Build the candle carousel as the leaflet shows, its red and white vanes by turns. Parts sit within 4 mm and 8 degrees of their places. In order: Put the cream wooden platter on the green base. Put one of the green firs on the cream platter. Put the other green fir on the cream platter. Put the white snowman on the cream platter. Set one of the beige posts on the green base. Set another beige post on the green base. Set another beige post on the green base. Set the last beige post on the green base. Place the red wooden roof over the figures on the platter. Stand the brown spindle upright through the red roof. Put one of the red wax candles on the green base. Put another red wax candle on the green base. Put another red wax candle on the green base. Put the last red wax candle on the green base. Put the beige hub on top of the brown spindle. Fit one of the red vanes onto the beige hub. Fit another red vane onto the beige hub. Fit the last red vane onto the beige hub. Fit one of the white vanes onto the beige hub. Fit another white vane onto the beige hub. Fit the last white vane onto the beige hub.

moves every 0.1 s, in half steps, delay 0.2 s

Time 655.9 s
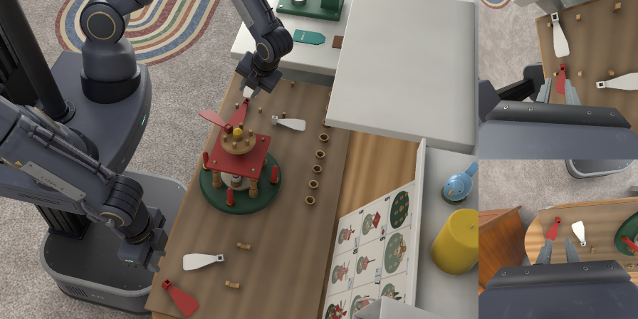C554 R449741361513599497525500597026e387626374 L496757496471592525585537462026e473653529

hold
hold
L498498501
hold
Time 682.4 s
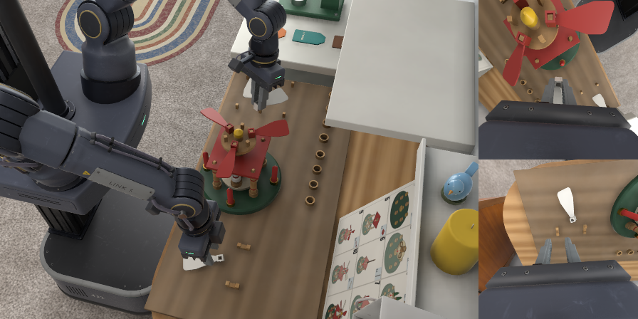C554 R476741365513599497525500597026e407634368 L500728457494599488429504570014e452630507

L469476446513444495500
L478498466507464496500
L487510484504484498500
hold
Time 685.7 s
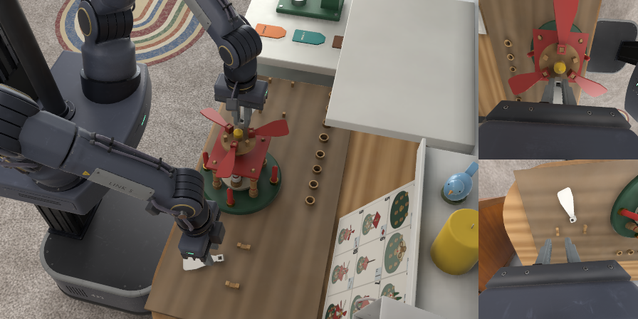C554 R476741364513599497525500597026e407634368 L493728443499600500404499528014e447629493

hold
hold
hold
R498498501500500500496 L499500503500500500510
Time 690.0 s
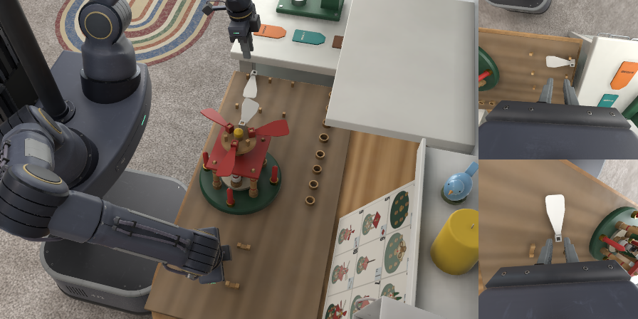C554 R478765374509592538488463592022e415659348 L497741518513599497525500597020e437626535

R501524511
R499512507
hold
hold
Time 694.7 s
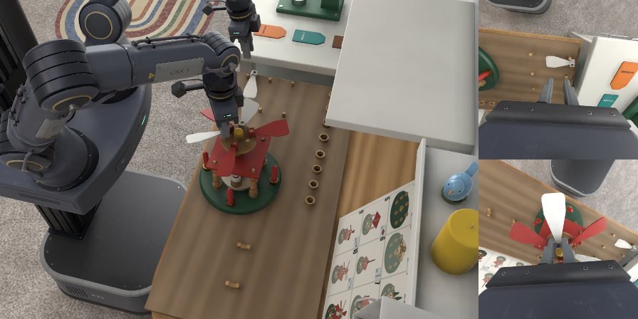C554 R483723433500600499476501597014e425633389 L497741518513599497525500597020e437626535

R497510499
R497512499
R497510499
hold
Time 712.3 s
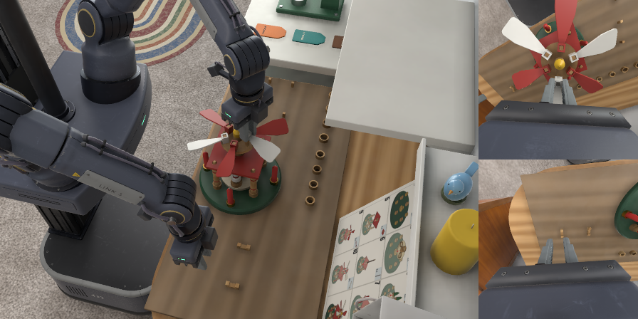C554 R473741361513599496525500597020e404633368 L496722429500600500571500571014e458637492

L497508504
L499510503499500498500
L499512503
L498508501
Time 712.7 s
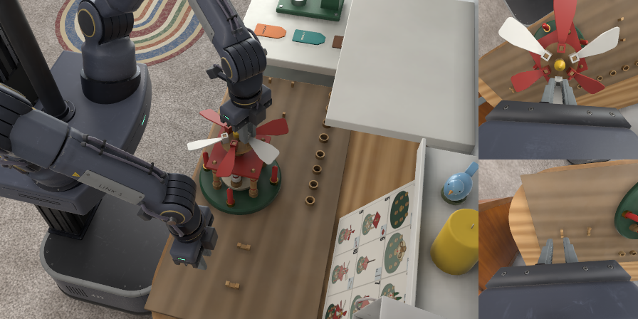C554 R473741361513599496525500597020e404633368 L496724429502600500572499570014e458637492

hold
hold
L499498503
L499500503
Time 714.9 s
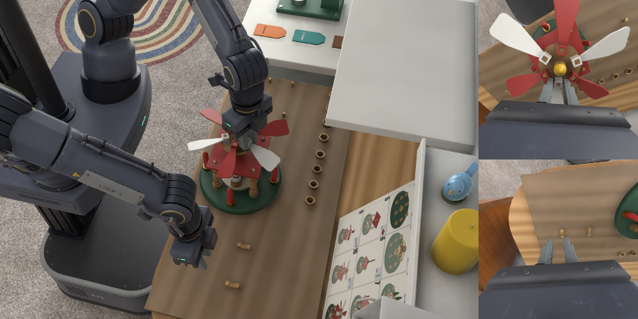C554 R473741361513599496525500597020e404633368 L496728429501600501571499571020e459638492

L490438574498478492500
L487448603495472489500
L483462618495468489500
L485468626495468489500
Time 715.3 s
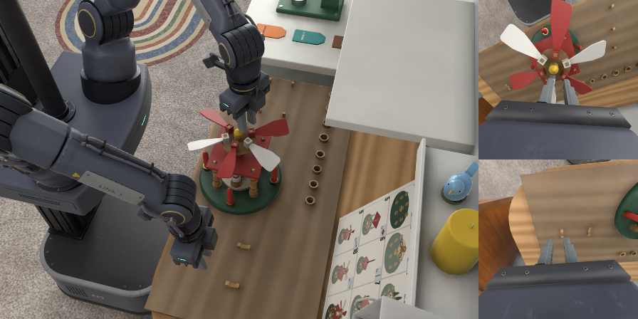C554 R473741361513599497525500597020e404633368 L495716439505600500563497578020e450630504

L485474626495468489500
L485480626493468490500
L483484618493470490500
L485488608494474492500
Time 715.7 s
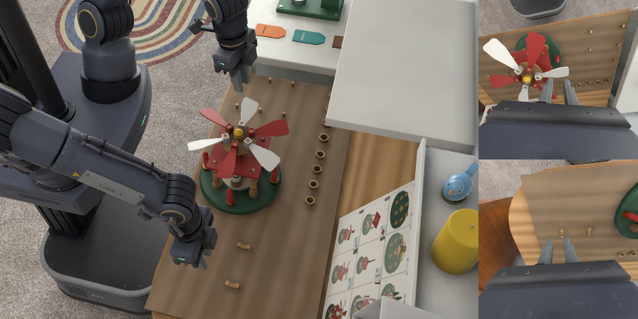C554 R473741362513599497525500597020e404633368 L492711464513599497543497590020e434623523

L489494584495480494500
L493500557496486496500
L495502534499492498500
L496502515
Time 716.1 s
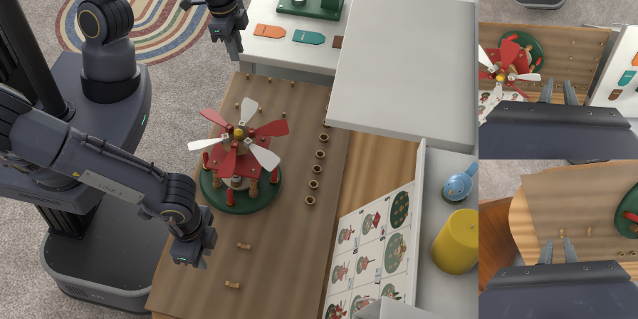C554 R473741362513599496525500597020e404633368 L490709484519598494527500596020e421622534

hold
hold
hold
hold
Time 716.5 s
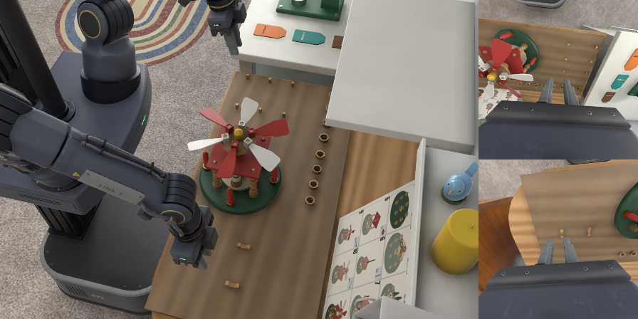C554 R473741362513599496525500597020e405633368 L490709487520598495525500597020e421622534

hold
L497498499
hold
hold
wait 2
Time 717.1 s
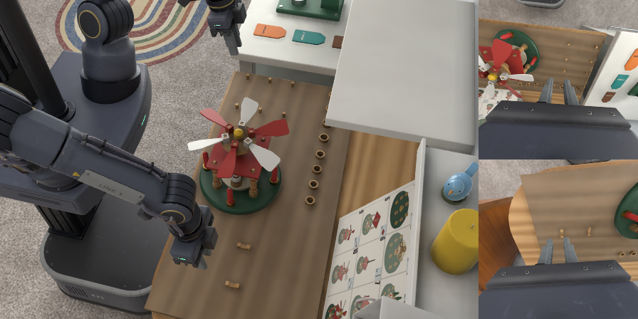C554 R473741362513599496525500597020e404633368 L489709487520598495525500597020e421622534

hold
hold
hold
hold
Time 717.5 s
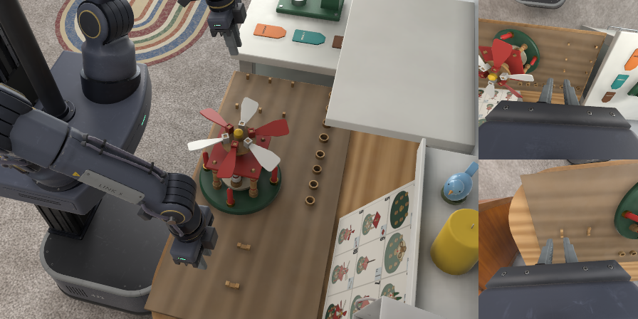C554 R473741362513599496525500597020e404633368 L489709487520598495525500597020e421622534

hold
hold
hold
hold
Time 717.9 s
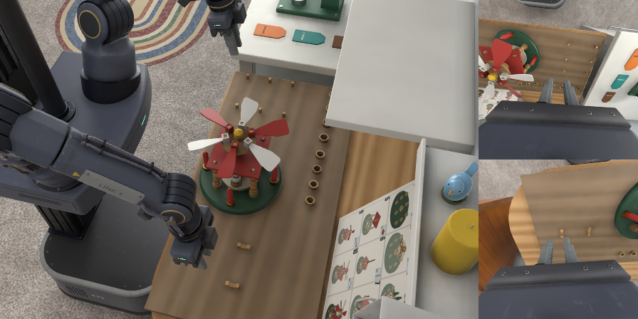C554 R473741362513599496525500597020e404633368 L489709487520598495525500597020e421622534

done
